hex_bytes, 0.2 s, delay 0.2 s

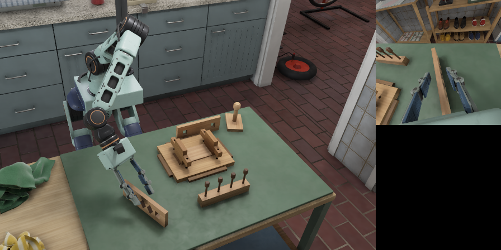R -90 935 790, 55 70 -46, -65 1 -76, 49. Base. Camera 1017, 4 63 78, 100 -6 0

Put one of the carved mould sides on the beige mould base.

7ED7FE81B800800800EEF800800800
